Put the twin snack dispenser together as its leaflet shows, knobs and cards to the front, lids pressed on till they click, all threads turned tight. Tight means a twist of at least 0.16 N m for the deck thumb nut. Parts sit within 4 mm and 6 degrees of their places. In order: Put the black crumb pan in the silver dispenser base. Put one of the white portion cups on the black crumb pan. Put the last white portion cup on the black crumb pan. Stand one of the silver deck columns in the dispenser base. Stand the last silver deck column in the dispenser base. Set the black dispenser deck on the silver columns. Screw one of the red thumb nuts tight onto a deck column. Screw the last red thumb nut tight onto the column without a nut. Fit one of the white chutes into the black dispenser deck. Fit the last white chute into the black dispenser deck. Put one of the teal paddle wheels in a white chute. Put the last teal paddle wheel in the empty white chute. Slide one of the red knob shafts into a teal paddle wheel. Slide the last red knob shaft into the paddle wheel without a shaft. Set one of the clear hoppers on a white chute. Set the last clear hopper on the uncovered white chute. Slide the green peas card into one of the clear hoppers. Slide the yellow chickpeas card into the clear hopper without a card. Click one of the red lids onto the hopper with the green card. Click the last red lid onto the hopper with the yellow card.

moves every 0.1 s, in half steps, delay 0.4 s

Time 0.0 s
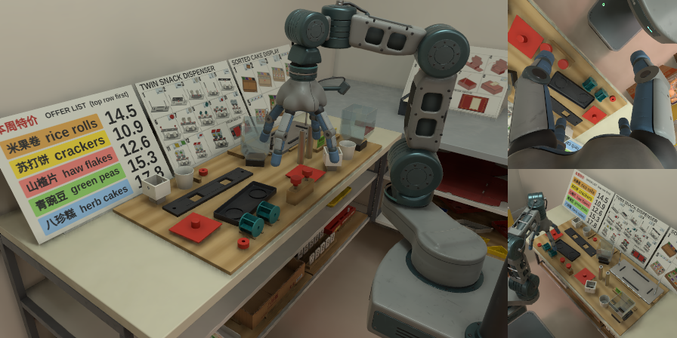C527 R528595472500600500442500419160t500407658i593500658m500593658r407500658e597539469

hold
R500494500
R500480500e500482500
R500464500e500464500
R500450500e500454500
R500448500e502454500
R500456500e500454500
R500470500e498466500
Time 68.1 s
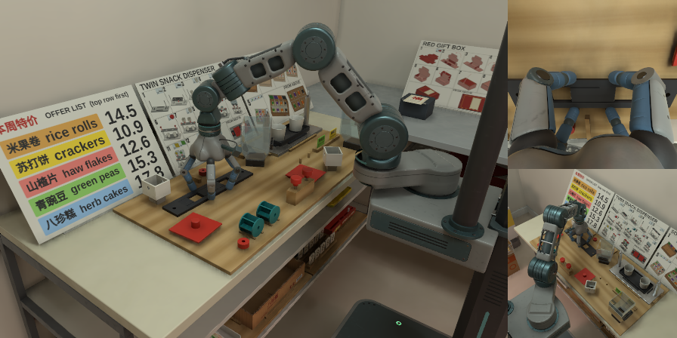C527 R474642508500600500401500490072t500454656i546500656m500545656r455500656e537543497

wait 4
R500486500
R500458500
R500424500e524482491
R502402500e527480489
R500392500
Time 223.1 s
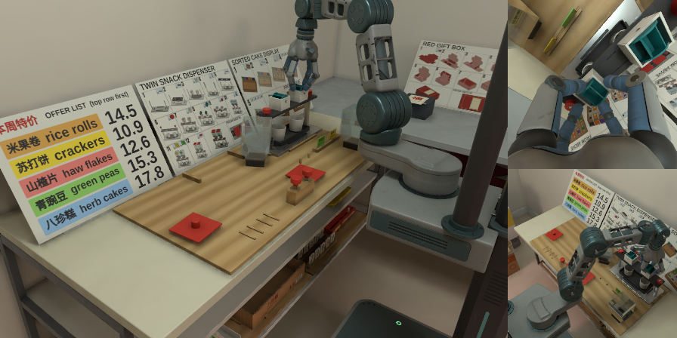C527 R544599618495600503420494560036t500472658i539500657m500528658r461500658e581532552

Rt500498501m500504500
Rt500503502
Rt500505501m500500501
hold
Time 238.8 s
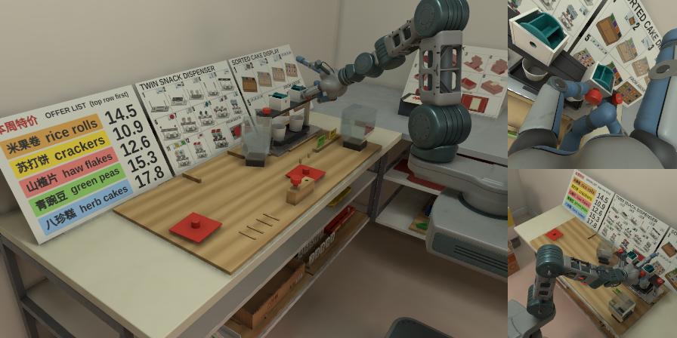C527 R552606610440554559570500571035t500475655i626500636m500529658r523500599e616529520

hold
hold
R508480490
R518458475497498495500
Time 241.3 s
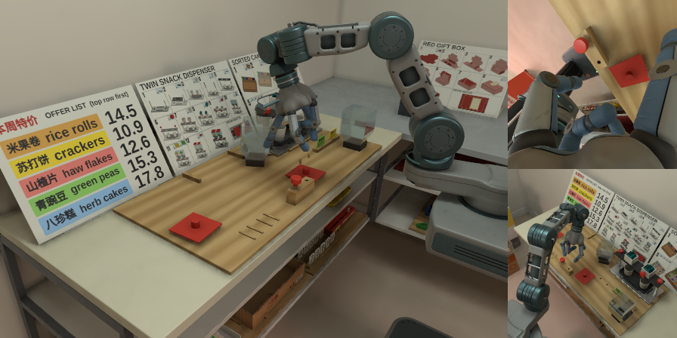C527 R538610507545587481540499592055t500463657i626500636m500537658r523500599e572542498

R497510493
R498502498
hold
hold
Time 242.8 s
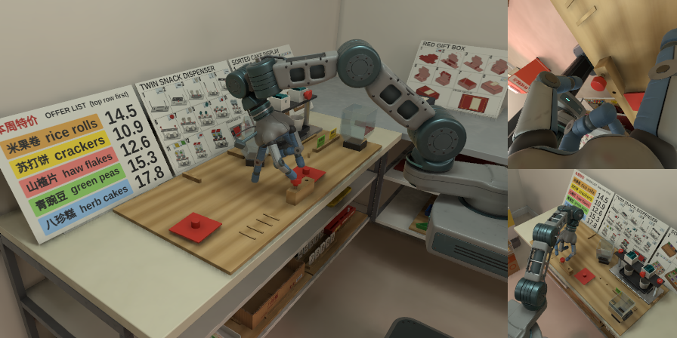C527 R531623496554582479537500593055t500463657i626500636m500537658r523500599e561553492

hold
hold
R500500500
Rt500509501m500492500
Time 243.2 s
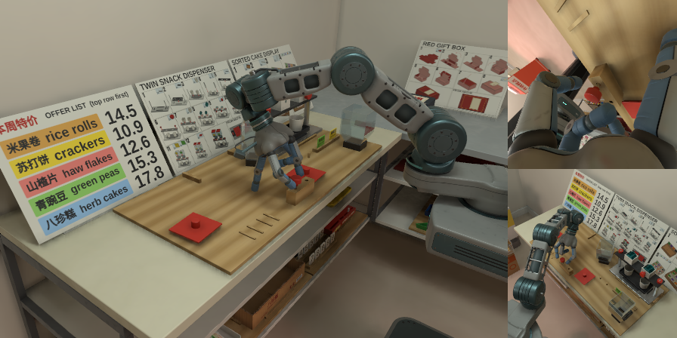C527 R531629496554582479536500593055t500463657i626500636m500537658r523500599e558556490

Rt500510502m500494501
Rt500511501m500494501
Rt500510499m500493500
Rm500492500
Rm500491499
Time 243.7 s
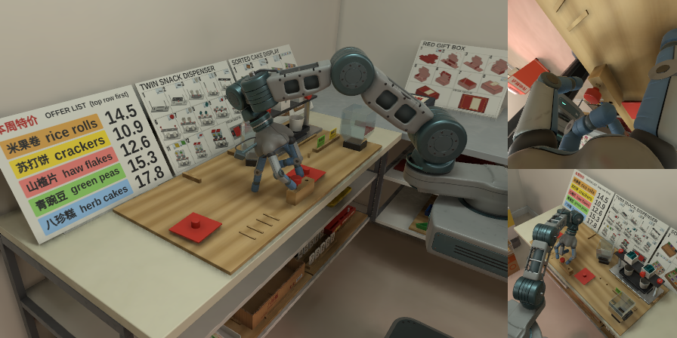C527 R531629496554582479536500593044t500470658i626500636m500532658r523500599e558556490

Rt500502500m500493499
Rt500502500m500492498
Rt500504500m500490497
Rt500505499m500488496
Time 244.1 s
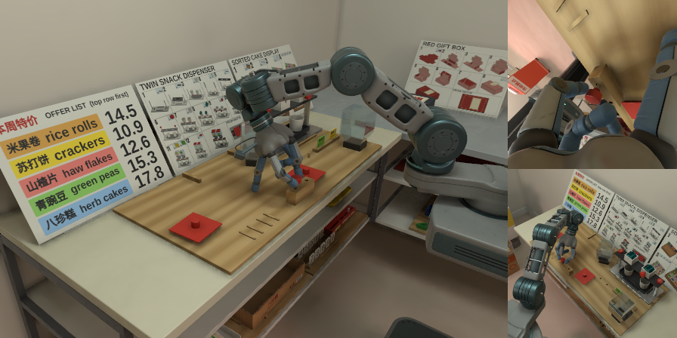C527 R531629496554582479536500593027t500479658i626500636m500525659r523500599e558556490

Rt500507497m500487494
Rt500509495m500487494
Rt500511494m500488494
R500496500
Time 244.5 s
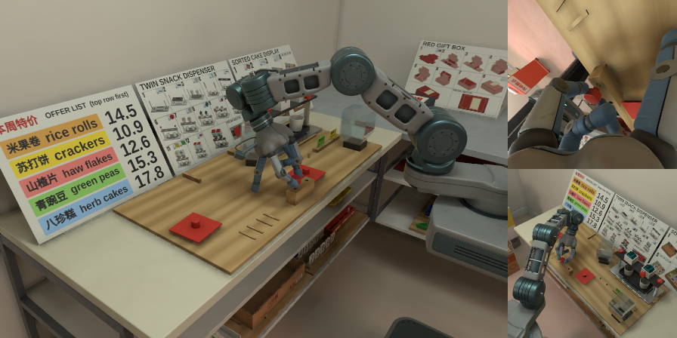C527 R531629496554582479536500593025t500478659i626500636m500522659r523500599e558556490

R500478500500502502500
R500458500
R502444500498502502500
R503440507500500502500
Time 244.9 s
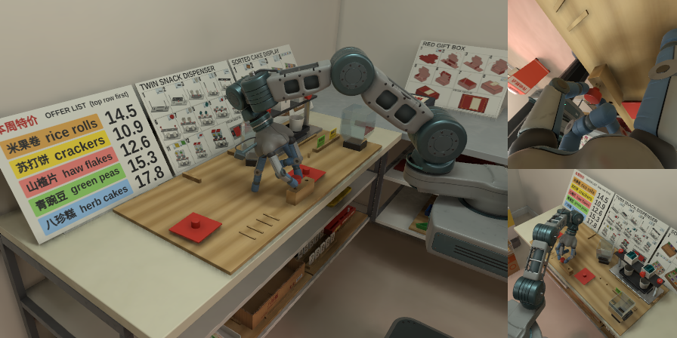C527 R531629496554582479536500593024t500480657i626500636m500522659r523500599e558556490

R508448537508502512500
R516458567518502522500
R525468593530502533500
R528478604542502542500
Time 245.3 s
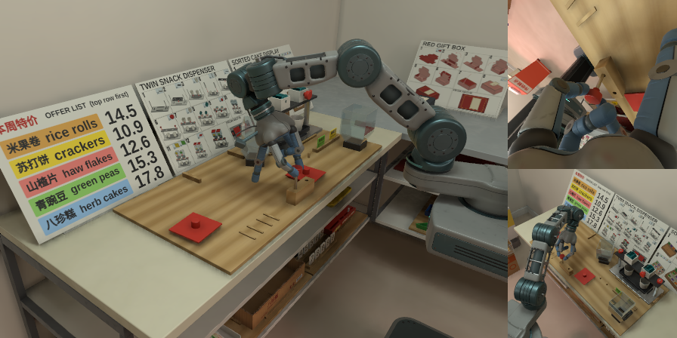C527 R531618496552583479537501593024t500480657i626500636m500523659r523500599e563550493

R532484607544506553500e642424516
R531488601540508562500e661434513
R530488599533508566500
R528488596529506566500
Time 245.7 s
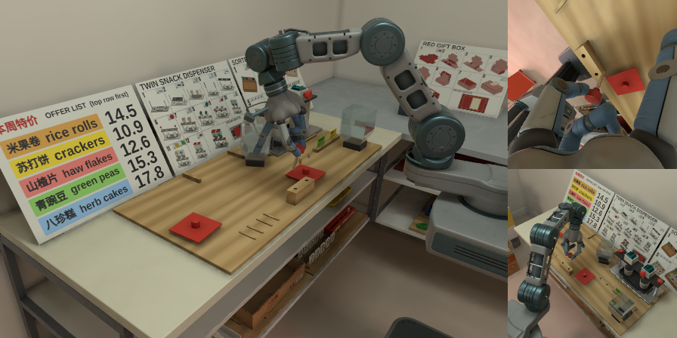C527 R535612515531595496540490591024t500480657i626500636m500523659r523500599e581536499

R528490598529506564500
R529492601531508564500
R530492605533508564500
R530492607533506563500
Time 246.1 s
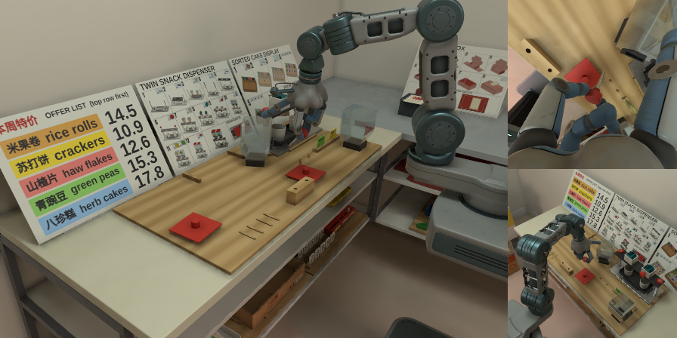C527 R540610537487597520550489586024t500480657i626500636m500523659r523500599e613526501

R526492606527502555500
R521494599519500545500e524496550
R511496580511502527500e506494557
R504496556506502511500
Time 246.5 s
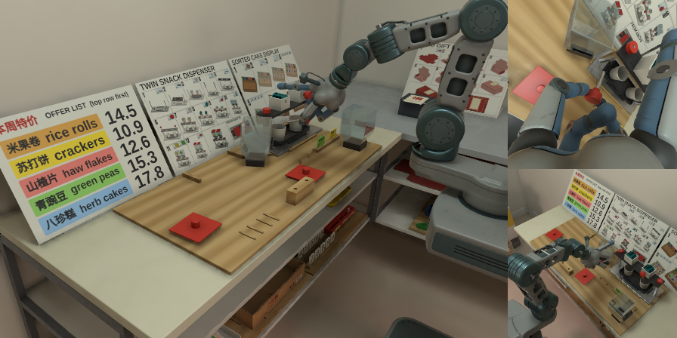C527 R545607559448575542559495581024t500480657i626500636m500523659r523500599e635527500

R496496528
hold
hold
hold
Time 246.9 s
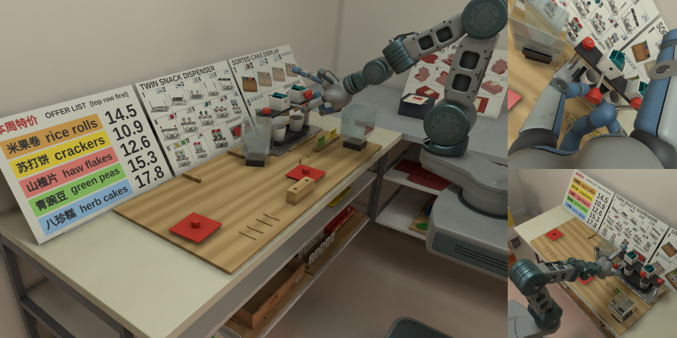C527 R547606577435558549560500580024t500480657i626500636m500523659r523500599e637526510

hold
hold
hold
hold
hold
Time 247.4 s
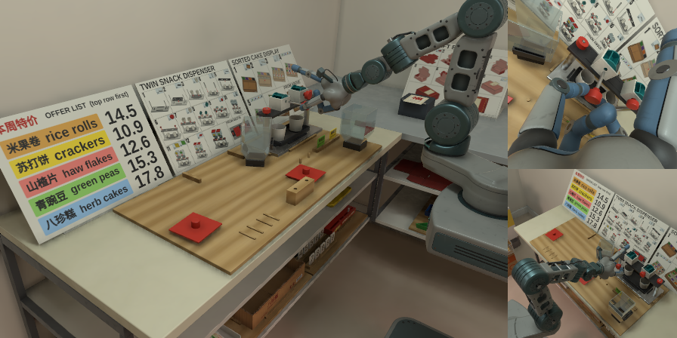C527 R547606578434557549560500580024t500480657i626500636m500523659r523500599e636526510

R496502501502506500500
R491504502502510502500
R487502503
R488500508502504500500
R487500514
R481500512
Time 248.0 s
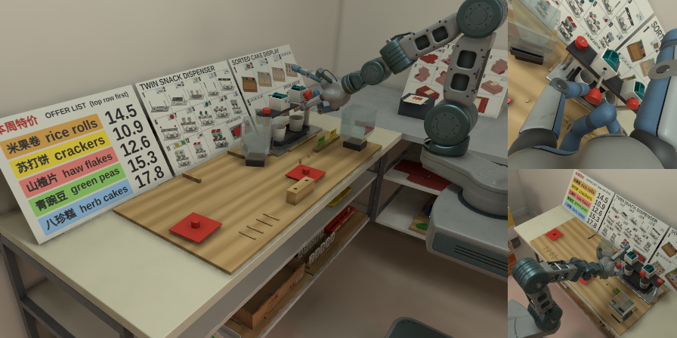C527 R546606578436556552563500578024t500480657i626500636m500523659r523500599e634526510

R481500512
R483500513
R482500515
R481500514
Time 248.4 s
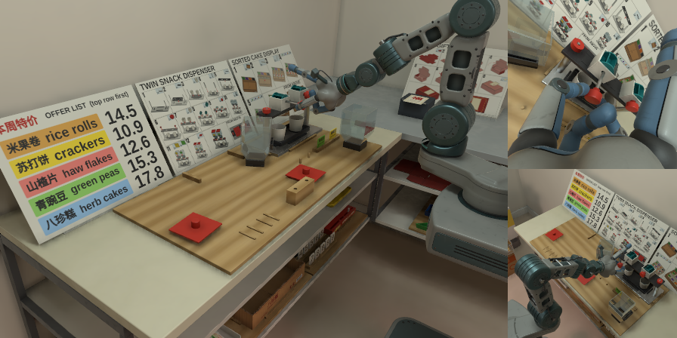C527 R543606580437556553564499577024t500480657i626500636m500523659r523500599e630526511

R482498515
R483500513
R485498511
R486500509
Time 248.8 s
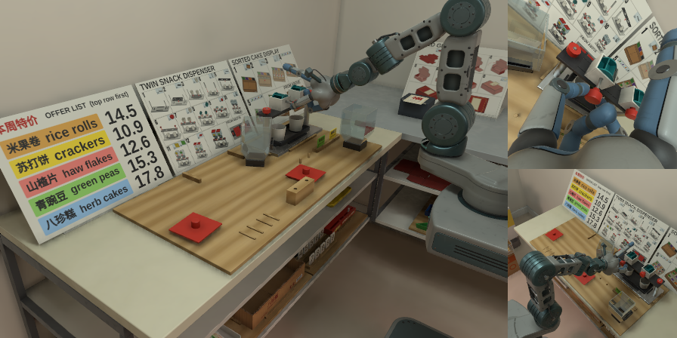C527 R539606583437556553564500577024t500480657i626500636m500523659r523500599e626526514

R488500508
R492500507
R495498505
hold
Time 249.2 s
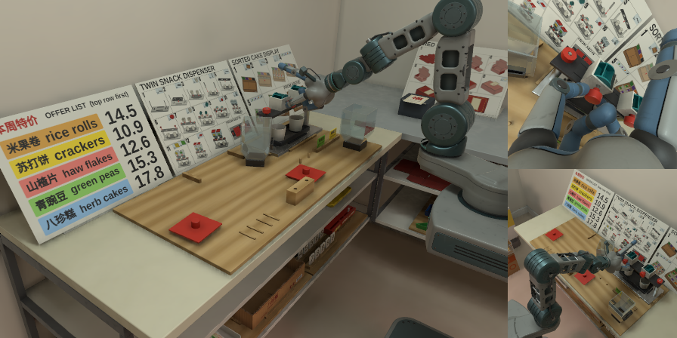C527 R535606586437556553564500577024t500480657i626500636m500523659r523500599e623527516

R500500500
hold
Rt500488500m500507500
Rt500491498m500506499
